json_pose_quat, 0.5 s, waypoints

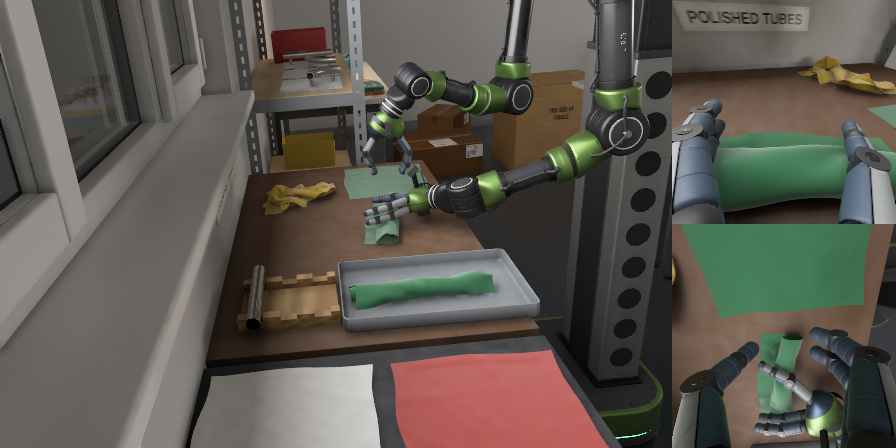R 478 -59 887, 0 0 -100, -100 3 0, 56, tips 0 -37 145, 12 36 146, -12 36 147. L 536 83 836, 96 -21 -20, -23 -97 -8, 126, tips 0 75 146, 12 -74 146, -12 -74 146. Base. Camera 677 1422 1370, -3 -92 -39, -100 6 -7
{"right": {"position": [0.478, -0.059, 0.887], "rotation": [0.000, -0.695, 0.719, 0.002], "gripper": 0.056, "thumb": [0.000, -0.037, 0.145], "index": [0.012, 0.036, 0.146], "middle": [-0.012, 0.036, 0.147]}, "left": {"position": [0.536, 0.083, 0.836], "rotation": [0.042, 0.766, -0.117, 0.630], "gripper": 0.126, "thumb": [0.000, 0.075, 0.146], "index": [0.012, -0.074, 0.146], "middle": [-0.012, -0.074, 0.146]}, "base": [0.000, 0.000, 0.000]}

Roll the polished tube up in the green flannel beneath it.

{"left": {"position": [0.559, 0.078, 0.833], "rotation": [0.036, 0.767, -0.110, 0.631]}}
